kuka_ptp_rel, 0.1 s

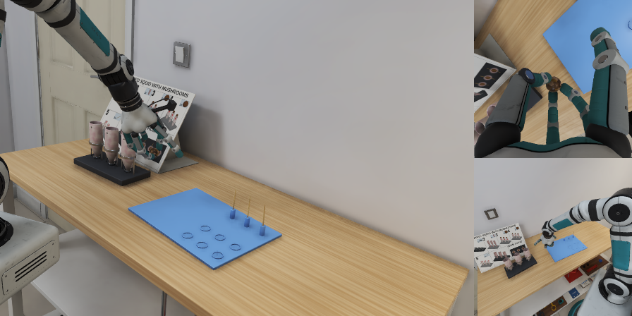R joints 2 7 119 -25 32 -133, 590 -74 975, 39 -24 -89, -77 44 -45, 22, tips 0 -18 146, 89 -29 145, 12 16 146, -11 16 147, -90 -29 145. Torso joints 595. Base. Camera -403 -588 1372, 91 24 -34, 30 -95 11

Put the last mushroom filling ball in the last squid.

PTP_REL {A1 -1.88, A2 1.15, A3 -2.27, A4 0.65, A5 0.88, A6 -0.54}
GRIP(7.5)
